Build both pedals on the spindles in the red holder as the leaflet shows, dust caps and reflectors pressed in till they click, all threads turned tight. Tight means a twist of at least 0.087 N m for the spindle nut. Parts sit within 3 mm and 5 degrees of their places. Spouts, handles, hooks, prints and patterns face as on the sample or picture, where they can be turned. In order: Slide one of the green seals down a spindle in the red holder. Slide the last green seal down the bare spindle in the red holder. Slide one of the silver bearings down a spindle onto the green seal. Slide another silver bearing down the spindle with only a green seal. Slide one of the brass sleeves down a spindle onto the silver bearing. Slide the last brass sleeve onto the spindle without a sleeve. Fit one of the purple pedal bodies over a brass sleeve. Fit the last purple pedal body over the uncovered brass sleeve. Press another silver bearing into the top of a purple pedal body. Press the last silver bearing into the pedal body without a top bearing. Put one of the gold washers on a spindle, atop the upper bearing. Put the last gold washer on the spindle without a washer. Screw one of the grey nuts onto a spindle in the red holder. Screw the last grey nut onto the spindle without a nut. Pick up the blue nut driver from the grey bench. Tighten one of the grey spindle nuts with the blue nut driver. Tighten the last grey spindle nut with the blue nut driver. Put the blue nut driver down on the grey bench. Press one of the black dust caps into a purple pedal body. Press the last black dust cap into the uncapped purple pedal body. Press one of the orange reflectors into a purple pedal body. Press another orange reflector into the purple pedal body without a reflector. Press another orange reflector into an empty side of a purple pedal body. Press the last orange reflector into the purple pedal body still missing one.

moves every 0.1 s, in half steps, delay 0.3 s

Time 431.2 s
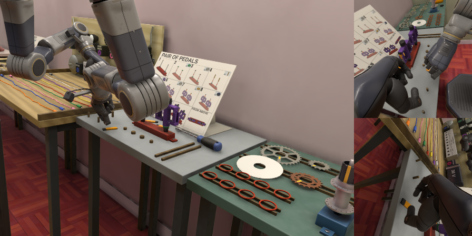C517 R443591503533593518450501587012t517528606i517566608m506544574r490540566l479540559e485540408 L426560532499592460401504513012t517472606i518434607m506456574r490460566l478461560e379542492

L489484511494488502500e490496513
L493492505
hold
hold
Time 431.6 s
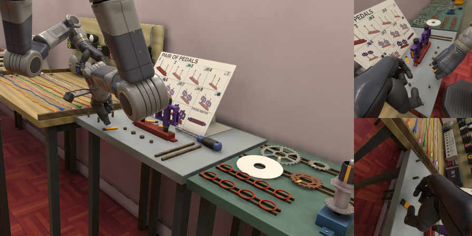C517 R443591504533593518450501587012t517528606i517566608m506544574r490540566l479540559e486540408 L422554537503589454400501496012t517472606i518434607m506456574r490460566l478461560e375540496

hold
hold
hold
R500498496 L502498495
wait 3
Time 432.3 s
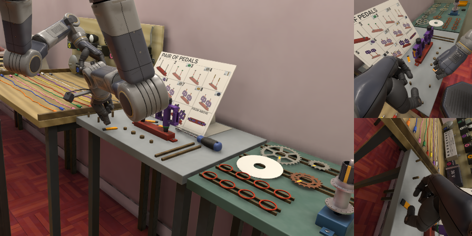C517 R444591504533593518450501587012t517528606i517566608m506544574r490540566l479540559e486540408 L421553538503588453400500494012t517472606i518434607m506456574r490460566l478461560e375540496

R500506496 L501500497
R500514496500498500500
R500522496
R502528495502498499500
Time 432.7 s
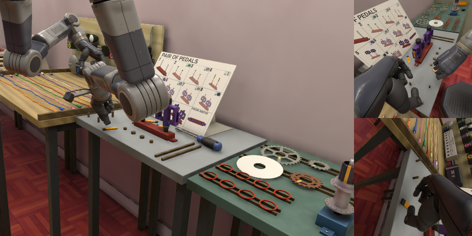C517 R444592503533593518450501587012t517528606i517566608m506544574r490540566l479540559e486540408 L421553538503588453400500494012t517472606i518434607m506456574r490460566l478461560e375540496

R500524496
R499518498t500504500i500496500
R499512498t500505500i500495500
R499508498
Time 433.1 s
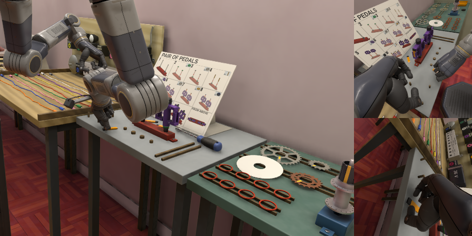C517 R444597503533593519449500586012t517528606i517566608m506544574r490540566l479540559e485540407 L421553538503588453400500494012t517472606i518434607m506456574r490460566l478461560e375540496

Ri500495501
hold
Rt500501500i500496501
R502506495t500502500i500495501
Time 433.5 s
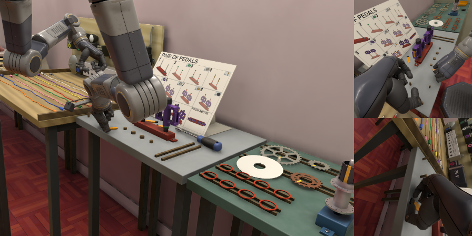C517 R444598503533592520449500586006t517532606i518562607m506544574r490540566l479540559e485540407 L421553538503588453400500494012t517472606i518434607m506456574r490460566l478461560e375540496

Rt500503500
Rt500499500i500500501
Rt501502498i501497498m500500499r500500499 L501498497500498500500
Rm500500497r500500497l500500498 L508498493502496499500
Rt501503499 L515498485506492500500
Rt500504499i500496499m500500497r500500497l500500497 L527498472510486498500
